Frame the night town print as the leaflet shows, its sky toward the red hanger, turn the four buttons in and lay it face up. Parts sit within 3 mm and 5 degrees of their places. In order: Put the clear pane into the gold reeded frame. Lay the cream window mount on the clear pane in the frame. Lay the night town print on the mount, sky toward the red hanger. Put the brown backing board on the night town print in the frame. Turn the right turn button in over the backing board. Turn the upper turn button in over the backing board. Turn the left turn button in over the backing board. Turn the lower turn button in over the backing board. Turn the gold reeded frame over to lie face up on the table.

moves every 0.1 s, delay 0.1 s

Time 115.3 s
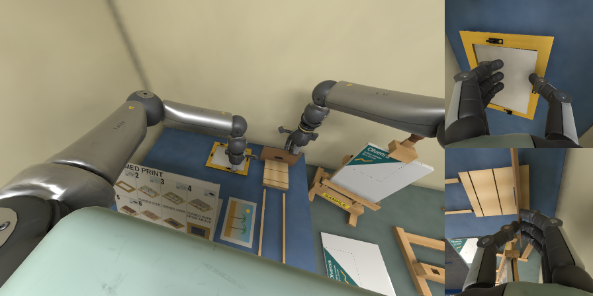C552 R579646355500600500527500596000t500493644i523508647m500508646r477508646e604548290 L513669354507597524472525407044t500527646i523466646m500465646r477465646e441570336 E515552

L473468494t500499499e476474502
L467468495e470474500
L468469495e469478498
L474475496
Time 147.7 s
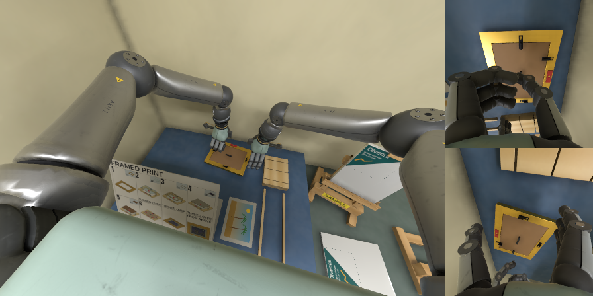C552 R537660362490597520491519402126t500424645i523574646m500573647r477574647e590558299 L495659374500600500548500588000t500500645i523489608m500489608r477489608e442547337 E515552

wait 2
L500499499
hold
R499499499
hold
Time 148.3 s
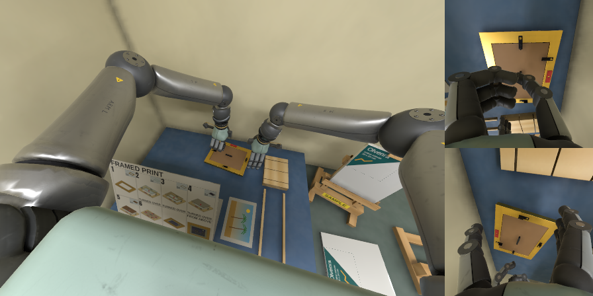C552 R537660362490597520491519402126t500424645i523574646m500573647r477574647e590558299 L495659374500600500548500588000t500500645i523489608m500489608r477489608e442547337 E515552

hold
hold
Rt500506503i500497502m500498501r500497502
Rt500534510i500482507m500485506r500484506
Rt500568508i500458510m500462510r500462510
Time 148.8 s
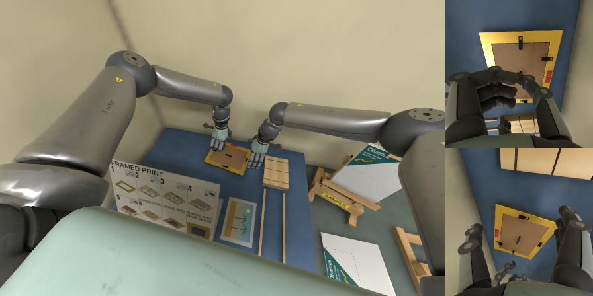C552 R537660362490597520491519402126t500425645i523573647m500573647r477574647e590558299 L495659374500600500548500588000t500500645i523489608m500489608r477489608e442547337 E515552

Rt500593492i500448508m500451508r500451508
Rt500585478i500453502m500454503r500454503
Rt500557477i500472499m500472500r500471500
hold
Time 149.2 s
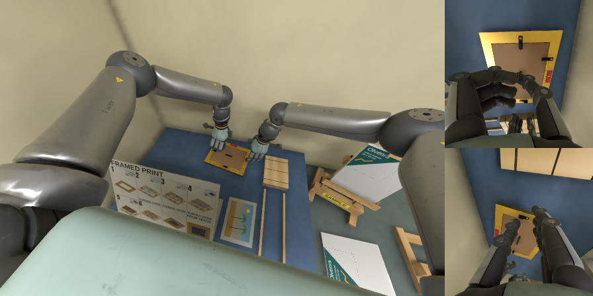C552 R537660362490597520491519402003t500507649i523524657m500527657r477528657e590558299 L495659374500600500548500588000t500500645i523489608m500489608r477489608e442547337 E515552

Rt500513492i500494499m500492499r500494499
Rt500506495i500487490m500476491r500486490
Rt500492501i500494476m500476475r500492476
Rt500482501i500502460m500482458r500501460
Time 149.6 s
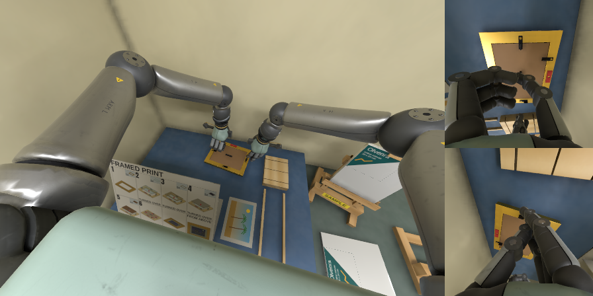C552 R537660362490597520491519402000t500519644i523507654m500529657r477509654e590558299 L495659374500600500548500588000t500500645i523489608m500489608r477489608e442547337 E515552

Rt500482501i500510466m500486457r500508466
Rt500483503m500485466r500509480
Rt500492499i500506494m500497485r500505494
Rt500495499i500504497m500500495r500504497
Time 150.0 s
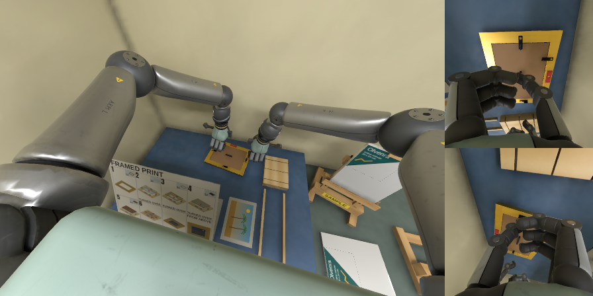C552 R537660362490597520491519402000t500504645i523507613m500513614r477508613e590558299 L495659374500600500548500588000t500500645i523489608m500489608r477489608e442547337 E515552

Ri500502497r500502496
Rt500498501r500501497 Lt500504502i500499504m500499504r500499504
Rt500499501m500499499 Lt500522507i500490521m500491521r500491521
Rt500500501 Lt500543508i500466537m500467537r500467537
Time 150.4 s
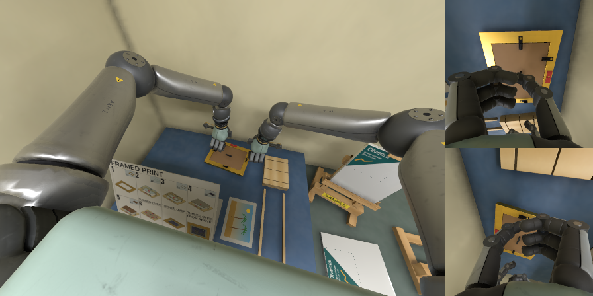C552 R537660362490597520491519402000t500500644i523511609m500513609r477511609e590558299 L495659374500600500548500588000t500500645i523489609m500489609r477489609e442547337 E515552

Lt500565499i500450532m500451532r500451532
Rt500501501m500499500 Lt500554495i500449515m500449515r500449515
Lt500540491
hold
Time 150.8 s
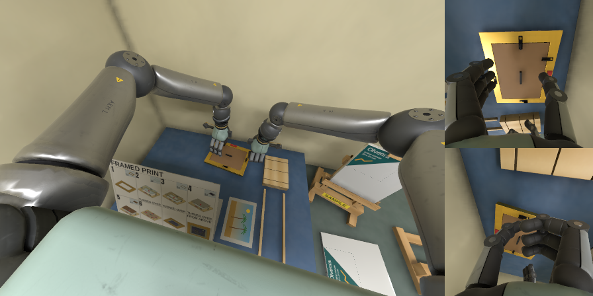C552 R537660362490597520491519402000t500499645i523511609m500512609r477511608e590558299 L495659374500600500548500588097t500556652i523441648m500441648r477441648e442547337 E515552

Lt500509496i500495499m500495499r500495499
hold
R499503500 L500504499
R498511500 L500513499
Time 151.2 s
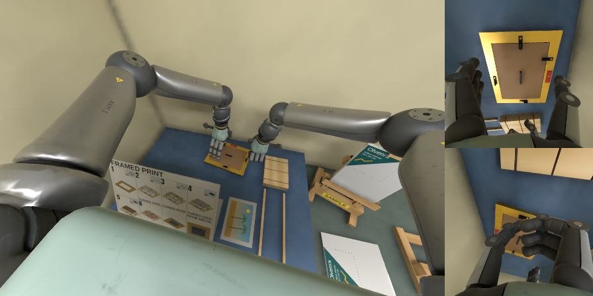C552 R537660362490597520491519402000t500500645i523511609m500511609r477511608e590558299 L495659374500600500548500588126t500574645i523426646m500426647r477426647e442547337 E515552

R497518501 L500520499
R496520502 L501523500
R496517501 L501521500e506523500
R497513500 L501516499501500499500e502520501
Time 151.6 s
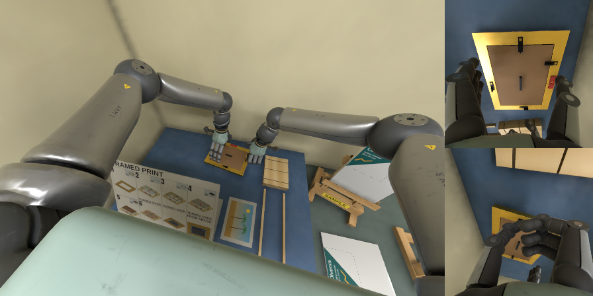C552 R536667363490598520491519402000t500500645i523511609m500511609r477511608e587562300 L495667374500600500548501588126t500576645i523426646m500426647r477426647e444552337 E515552

R497510500 L500514499e503517501
R498508500 L500516499
R499505500 L500515499
R499503500 L500514498
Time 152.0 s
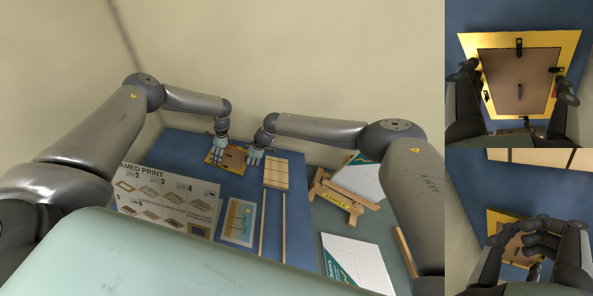C552 R534672364490597520491519402000t500500645i523511609m500511609r477511608e585566300 L495674375500600500548500588126t500576645i523425646m500425646r477425646e444560337 E515552

R497502502 L500516497i500502501m500502501r500502501
R495501504 L503516496500501500500r500503501
R492501505 L504516496500500500500i500503502m500503502
R488501505t500498501 L504515497500498499500t500499501i500504502m500504502r500504502
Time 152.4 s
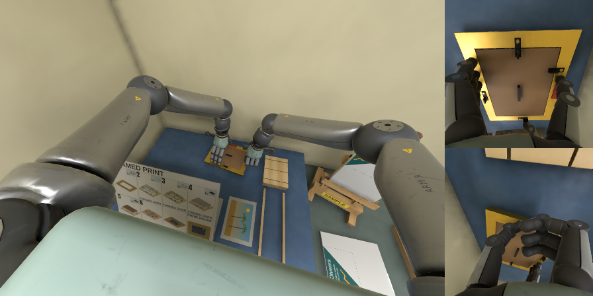C552 R534673366491597520491519402000t500502644i523511609m500511609r477511608e583567303 L496675377500600500548500588126t500577644i523424645m500423645r477423645e447561339 E515552

R486501504 L503515498500496499500t500498501i500505502m500505502r500506502
R485500502t500496502 L502515499500495499500i500506503m500507503r500507503
R486500499 L500515500t500498501i500507503
R486501497t500496502 L499515501499496500500i500508503m500509503r500508503
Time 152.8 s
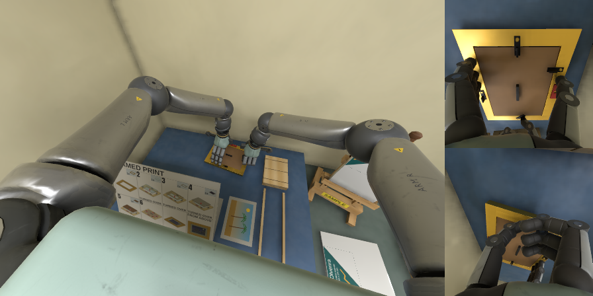C552 R531673367491597520491520402000t500502644i523511609m500511609r477511608e580567304 L496675377500600501546499589126t500576644i523422645m500422645r477422645e447561339 E515552

R486501494t500497502 L498515501i500509504r500509504
R488501490 Li500510504m500511504r500510504
R490501489 L498515501i500510504r500510504
R492501490t500503499 L498515501500496500500t500497502i500511504m500511504r500511504
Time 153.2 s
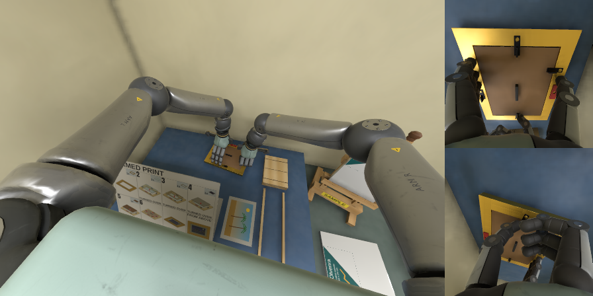C552 R527673365491597521491520402000t500495647i523511609m500511609r477511608e579568304 L496675377500600500545500589126t500577644i523422645m500423645r477423645e447562339 E515552

R495501496t500505498 L497515500500498500500i500512504m500512504r500512505
R498500506t500507497 L497515498500501500500m500512505
R500497511t500509496 L496510497500502500500t500496502i500513505m500512505r500513505
R501492509t500508496 L496500497500503500500t500495502m500512504
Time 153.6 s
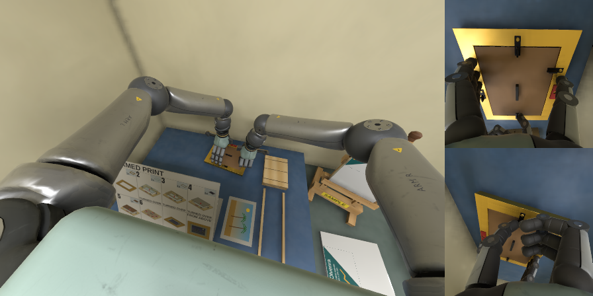C552 R526672364491597521491520402002t500491649i523511609m500511609r477511608e579568304 L496675377500600500545500589126t500577644i523423645m500424645r477424646e446561339 E515552

R497488502t500506497 L496491498i500511504m500511504
R488485492t500502499 L497484498t500494502
R476487481 L494481499502498499500t500498501i500500499m500498500r500499500
R466493474 L488484501501494499500t500501499i500493497m500492497r500493497
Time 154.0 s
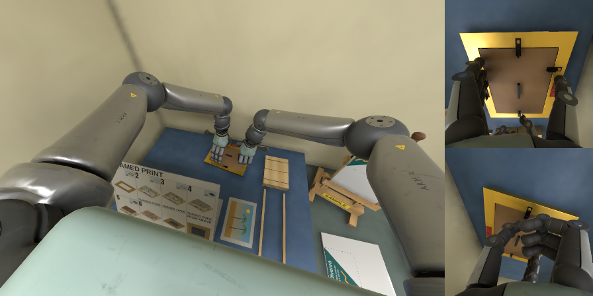C552 R524668364490597520491519402000t500500645i523511609m500511609r477511608e578565302 L495671374500600499547501588121t500574646i523435650m500435650r477435650e444558337 E515552

R462499473 L484490504500491500500t500503499i500491497m500492497r500492497
R462502474 L482497507500490500500m500494498
R468502478 L483500507500490500500m500497499r500496499
R477501484e484502503 L487500504500492500500r500498499
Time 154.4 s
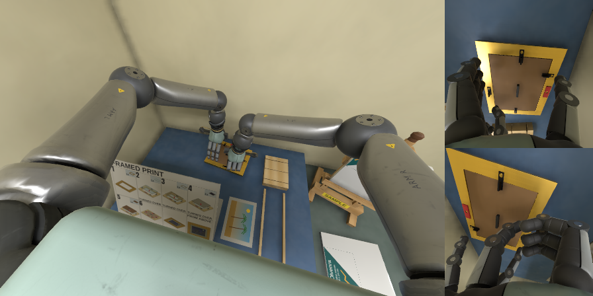C552 R509667354490597520491520402000t500500645i523511609m500511609r477511608e573566305 L489667377500600500537500593126t500575645i523428647m500428647r477428647e438556338 E515552

R486500489e487499503 L493499502500495500500
R495499494e495500501
hold
hold
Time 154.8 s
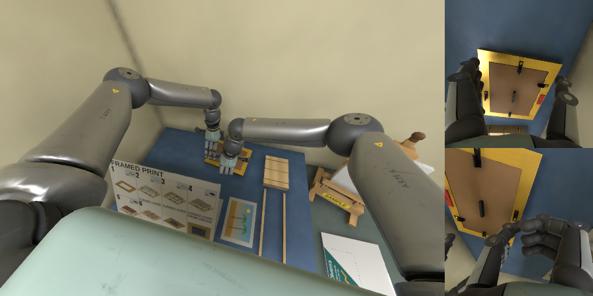C552 R502667349490597520491519402000t500500645i523511609m500511609r477511608e569566305 L485667379501600500529500596126t500576645i523427647m500426647r477426647e435556337 E515552

hold
hold
hold
hold
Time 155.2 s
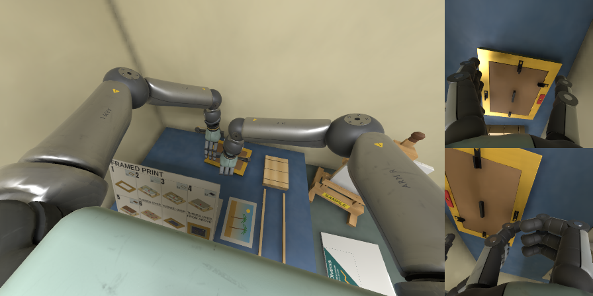C552 R501667350490597520491519402000t500500645i523511609m500511609r477511608e568566305 L485667379501600500529500596126t500576645i523427647m500426647r477426647e435556337 E515552

R501506498 L499509498500500501500
R501512497500501500500 L499518499
R502512499 L500522499
R502508501 L500519499
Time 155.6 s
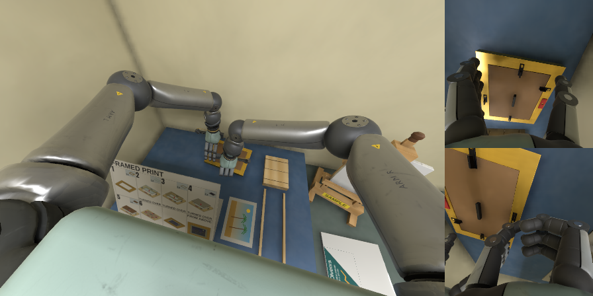C552 R502670349490597520490519402000t500500645i523511609m500511609r477511608e568568305 L485671379500600500529500596126t500576645i523427647m500426647r477426647e436559337 E515552

R502505500 L500515498
R502502500 L499516497
R504501505 L498516495500503500500r500502501
R505501508 L497516492500505500500t500499500
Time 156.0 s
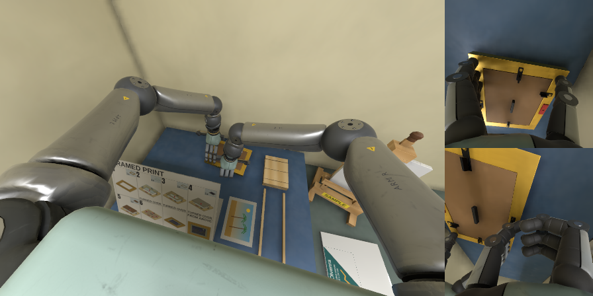C552 R502673350490597520490519402000t500500645i523511609m500511609r477511608e568570306 L485674381500600500529500596126t500576645i523425646m500424646r477424646e439562339 E515552

R505501510t500499501 L498516492m500502501
R506500511t500496503 L499516493501500500500i500502501m500502501r500502501
R505500512 L500516493501499500500t500496502m500502501
R503501513 L502516494501498500500t500495502
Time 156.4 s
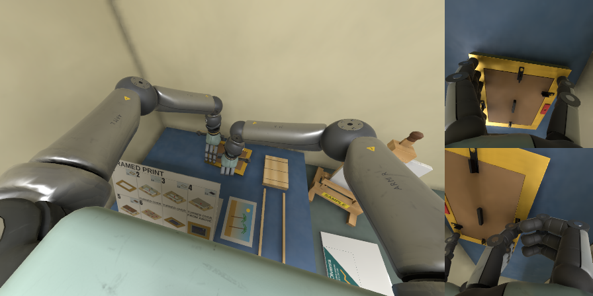C552 R503673353490597520490519402000t500507641i523511609m500511609r477511608e568569306 L485674380500600499531501595126t500579643i523425646m500425646r477425646e439562338 E515552

R499501513 L503516495501497500500t500494502i500502501m500503501r500502501
R496501512 L503515497501496500500t500493503
R492502511t500488507 Lt500492503
R489502510t500486507 L502515497501498499500t500492504r500504502
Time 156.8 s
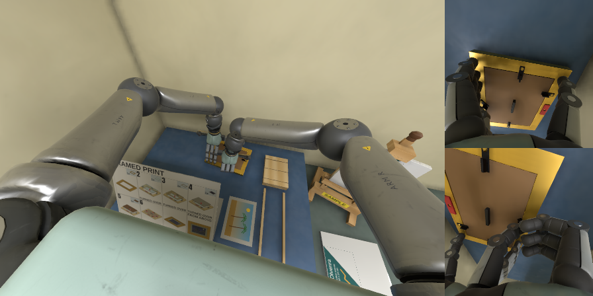C552 R503672358491598520490519402000t500510640i523511609m500511609r477511608e565569307 L486675380499600499528501596126t500579643i523424646m500424646r477424646e440562339 E515552

R487502508t500484509 Lt500491504i500504502m500505502r500505503
R488502507t500483509 Lt500491504i500505502m500506502r500506503
R501502502t500480510 L500515497t500491504i500506502r500507503
R513501497 L498513498500500500500t500490505m500507503r500508503e500505499
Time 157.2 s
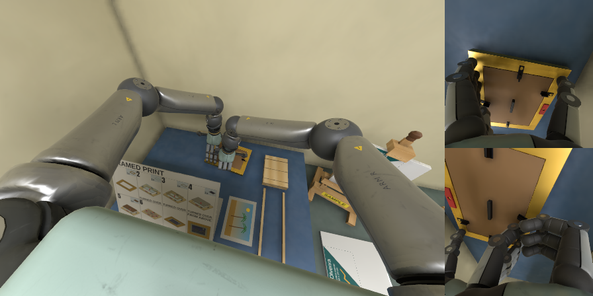C552 R500672360490598520490519402000t500508641i523511609m500511609r477511608e561570308 L486675381499600500527500596126t500578643i523423646m500423645r477423646e440562339 E515552

R514494495t500496502 L497504498501501500500i500507503m500508503r500509503e497498501
R511490496500501500500 L496494498t500490504i500508503
R508486496500505500500t500503499 L496484499500499500500t500490504i500507503m500507503r500509503
R506482495500510502500t500506497 L497476498500496499500i500503501m500503501r500504501
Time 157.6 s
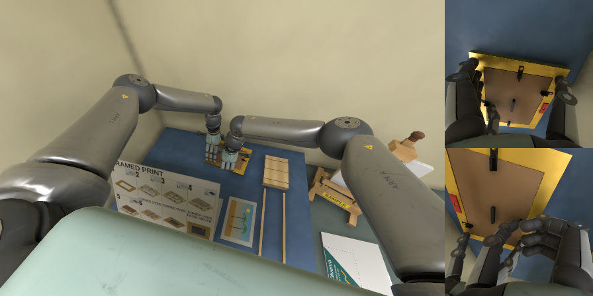C552 R503671358490597520490519402002t500492649i523511609m500511609r477511608e566568306 L485673379500600500529500596126t500576645i523426646m500426646r477426647e438560338 E515552

R508486494500515503500t500506497 L498479496501492498500t500503499i500497499m500497499r500497499
R510492494500517503500 L498487496501488498500t500506497m500496498r500495498
R511497495500518503500 L498493497500486497500t500507497i500496499m500496499r500495498
R511497496500518504500 L497495498500485497500i500498499
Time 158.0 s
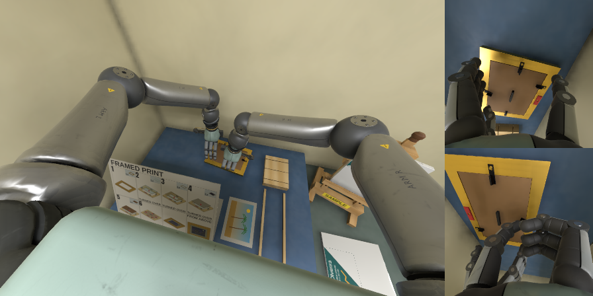C552 R507665356491597522470519407000t500498646i523511609m500511609r477511608e572567305 L484666378502600501518499598125t500571647i523428647m500429647r477429648e432555337 E515552

R511497495500518504500 L497496498501485497500
R510497495500518504500 L497496498501485497500
R510497495500518504500e509502497 L498495497500485496500
R511496495500518503500 L497495497500486497500
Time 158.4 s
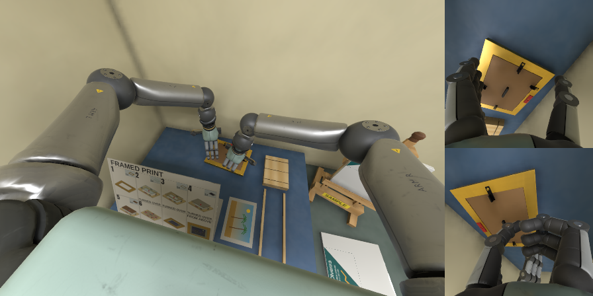C552 R512664354492597525444516419000t500500645i523511609m500511609r477511608e578569302 L482664378507600503495498600126t500576645i523426647m500426647r477426646e425556336 E515552

R511496495500518503500 L497495497501486497500
R511497495500518504500 L498495497501485497500
R511497496500518504500 L498495498501485497500
R511497495500518503500 L497495497501486497500
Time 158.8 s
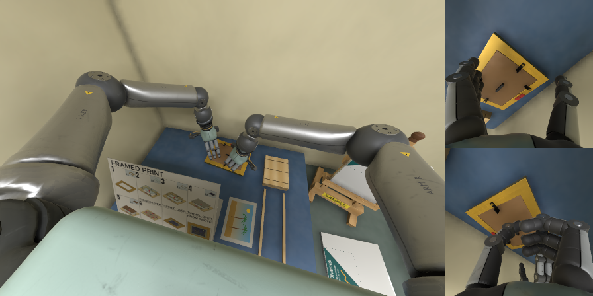C552 R516663353493596527423513437000t500500645i523511609m500511609r477511608e583570301 L481662377511599505473498596126t500576645i523426647m500426647r477426646e419557335 E515552

R510497495500518503500 L498495497500486496500
R510496495500517504500 L497496497500486496500
R511496495500518504500 L497495498501485497500
R510497495500518503500 L498495497501486497500
